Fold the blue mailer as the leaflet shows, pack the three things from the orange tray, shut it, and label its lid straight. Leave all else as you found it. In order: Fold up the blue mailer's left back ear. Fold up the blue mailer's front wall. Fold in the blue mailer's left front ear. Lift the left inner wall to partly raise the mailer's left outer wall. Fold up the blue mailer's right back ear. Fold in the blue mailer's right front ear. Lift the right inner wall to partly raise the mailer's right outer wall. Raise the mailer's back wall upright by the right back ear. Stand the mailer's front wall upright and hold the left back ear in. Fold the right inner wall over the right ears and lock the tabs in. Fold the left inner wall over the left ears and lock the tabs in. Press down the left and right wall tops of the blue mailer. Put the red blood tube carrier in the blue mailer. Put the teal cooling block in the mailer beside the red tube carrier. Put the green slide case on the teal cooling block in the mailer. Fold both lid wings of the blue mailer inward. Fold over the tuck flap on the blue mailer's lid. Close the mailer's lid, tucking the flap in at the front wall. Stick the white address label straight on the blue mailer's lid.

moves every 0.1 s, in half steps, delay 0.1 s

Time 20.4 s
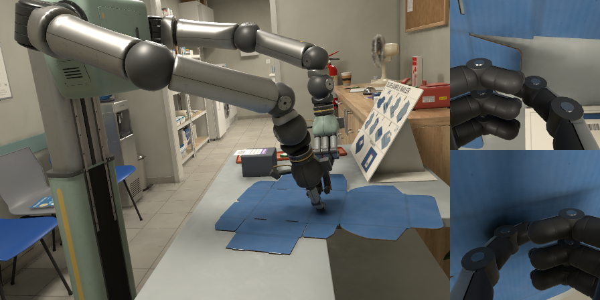C512 R553589480533591524528466590000t500501644i523511608m500511608r477511608e462494447 L573579531505599489539509592000t500491640i523489608m500489608r477489608e522477587

Rt500481508 L507542517493500503500
L502534506
L498520501
Rt500481507
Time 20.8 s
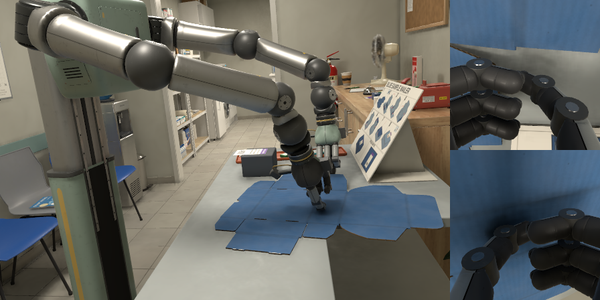C512 R553589480533591524528466590000t500501645i523511608m500511608r477511608e462494446 L574587534503599484539514591000t500499645i523489608m500489608r477489608e521483589

Lt500501500
Rt500480507
Rt500481507
hold
L499500498
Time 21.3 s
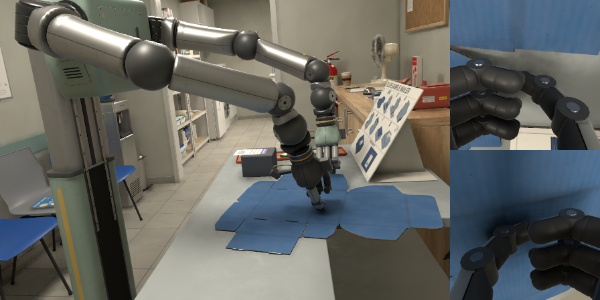C512 R553589480533591524528466590000t500500644i523511608m500511608r477511608e462494447 L574588535503599484539514591000t500500645i523489608m500489608r477489608e521484590

hold
hold
L499500498
hold
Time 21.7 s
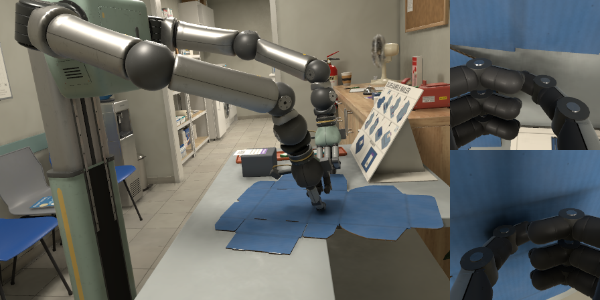C512 R553589480533591524528466590000t500500644i523511608m500511608r477511608e462494447 L574588534503599484539514591000t500500645i523489608m500489608r477489608e521484589

hold
L493502490494500496500
L487506479489500494500e503502527
L485508474485502495500
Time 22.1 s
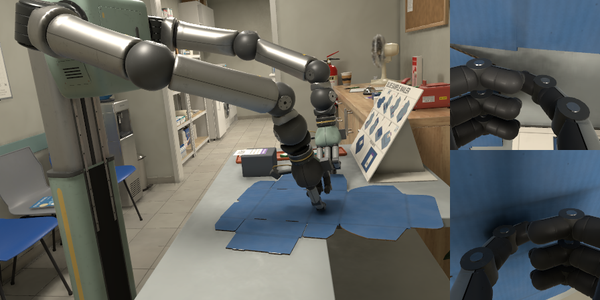C512 R553589480533591524528466590000t500500644i523511608m500511608r477511608e462494447 L574588533504598482540515591000t500500645i523489608m500489608r477489608e521484590

Rt500482507 L488504471482504499500
L490494481480502498500
L493482488478502490500
L495478493475504487500
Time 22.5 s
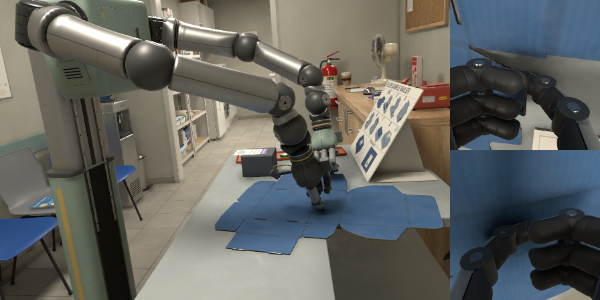C512 R553589480533591524528466590000t500500644i523511608m500511608r477511608e462494446 L571588527506595470542525587000t500500645i523489608m500489608r477489608e521485598

L492478492471508488500
L491478489463510490500
L491478484457512490500
Rt500483507 L491478480459514496500
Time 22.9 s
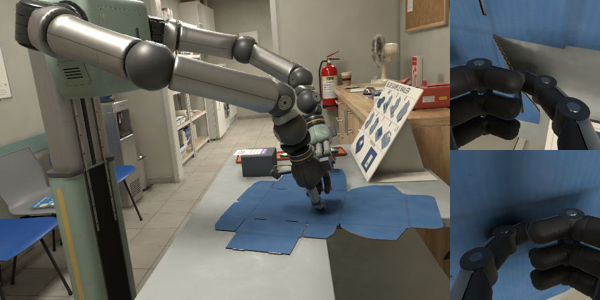C512 R553589480533591524528466590000t500500644i523511608m500511608r477511608e462494446 L570583525512585449548539578000t500500645i523489608m500489608r477489608e519487614

L489478474464516502500
L485480465474512505500t500499500
L483486459484508504500
L479490450497500499500
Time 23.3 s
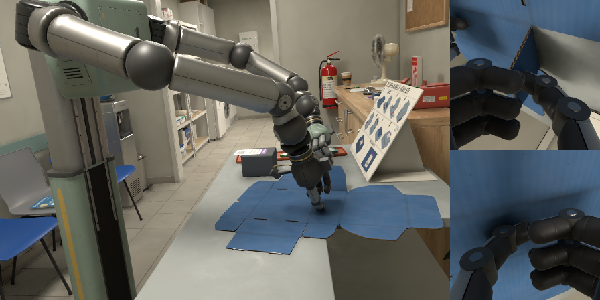C512 R553589480533591524528466590000t500500644i523511608m500511608r477511608e462494446 L567579520507569428555557560000t500501645i523489608m500489608r477489608e516492621

L476500447511494495500t500498499
L473510442525488492500e512488451
Rt500484507 L475518441529484488500t500498499
L480528452527486486500
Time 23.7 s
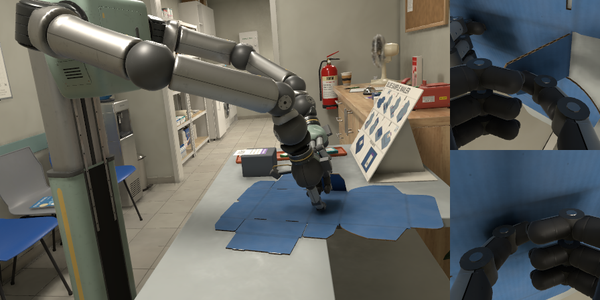C512 R553589480533591524528466590000t500500644i523511608m500511608r477511608e462494447 L562579507513575435554549568000t500500645i523489608m500489608r477489608e518491610

L483540466524488490500
L491538478520488491500
L494532485518490492500
L495522493513494495500
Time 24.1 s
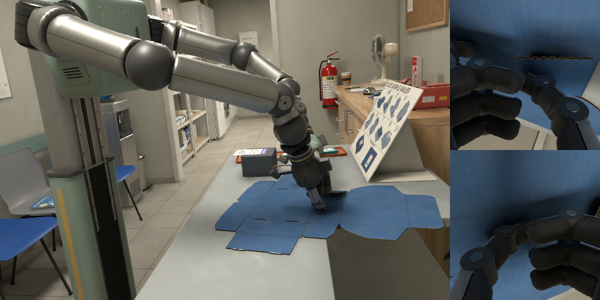C512 R553589480533591524528466590000t500500644i523511608m500511608r477511608e462494447 L559586501523583449551535579000t500499645i523489608m500489608r477489608e518493601

L494516496509496496500
L492516497t500501501
Rt500481509 L493510499503500501500
Rt500480509i500503502 L498482512499504507500t500503502
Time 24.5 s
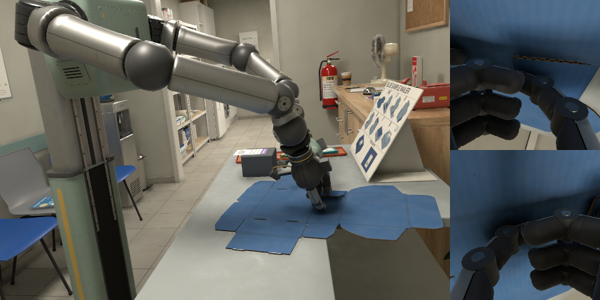C512 R553589479533591524527467590000t500503643i523508607m500511608r477511608e462494446 L560588500527585454549529582000t500497644i523489608m500489609r477489608e518494597

Ri500504502 L508452529495506509500
Rt500480508 L521434545496504506500t500503502
Rt500480508i500501500 L524438557502502504500t500502501e511454545
Rt500480508i500499500 L527440564515496505500t500501500
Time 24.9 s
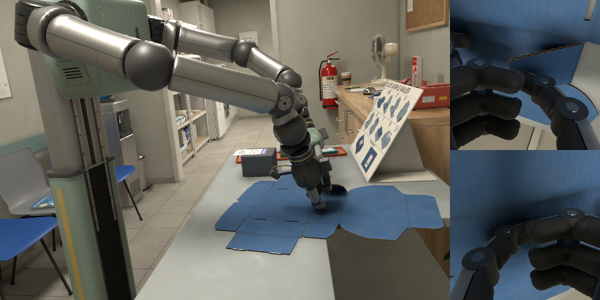C512 R553589479533591524528466590000t500501644i523512609m500511608r477511608e462494446 L562578507521585451550534580000t500500646i523489608m500489608r477489608e520486608

Rt500480508 L528446560526490504500t500500499
L518464533519492503500
hold
hold
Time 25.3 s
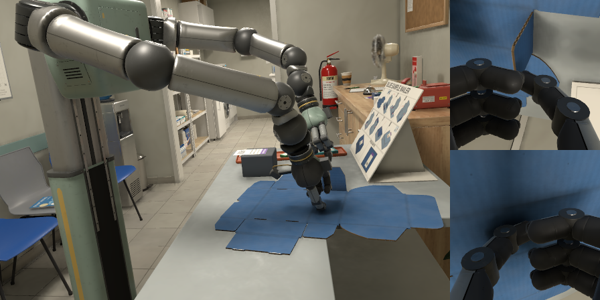C512 R553588480533591524528466590000t500501645i523511609m500511608r477511608e462494446 L567569518521590462546525585000t500500645i523489608m500489608r477489608e522479609

L500500500
hold
hold
R495494498 L454500515499480509500
